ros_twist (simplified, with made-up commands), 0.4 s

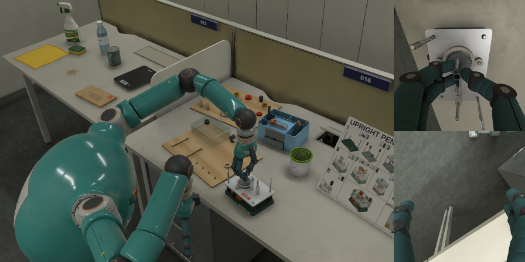R 343 -265 225, 0 0 -100, 0 100 0, 126, tips 0 -75 146, 12 74 147, -12 74 147. L 563 79 109, -2 -5 -100, 87 49 -4, 4, tips 0 10 145, 12 -13 146, -12 -9 147. Base. Camera 389 -1113 1196, 1 81 -59, 100 -6 -7

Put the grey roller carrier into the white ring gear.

right_twist: {linear: {x: 0.000, y: 0.000, z: 0.000}, angular: {x: 0.00, y: 0.00, z: 0.00}}
right_gripper: {position: 0.126}
right_thumb: {thumb_x: 0.000, thumb_y: 0.000, thumb_z: 0.000}
right_index: {index_x: 0.000, index_y: 0.000, index_z: 0.000}
right_middle: {middle_x: 0.000, middle_y: 0.000, middle_z: 0.000}
left_twist: {linear: {x: 0.000, y: 0.000, z: -0.008}, angular: {x: 0.00, y: 0.00, z: 0.00}}
left_gripper: {position: 0.000}
left_thumb: {thumb_x: 0.000, thumb_y: 0.000, thumb_z: 0.000}
left_index: {index_x: 0.000, index_y: 0.000, index_z: 0.000}
left_middle: {middle_x: 0.000, middle_y: 0.000, middle_z: 0.000}
cmd_vel: {linear: {x: 0.000, y: 0.000}, angular: {z: 0.000}}
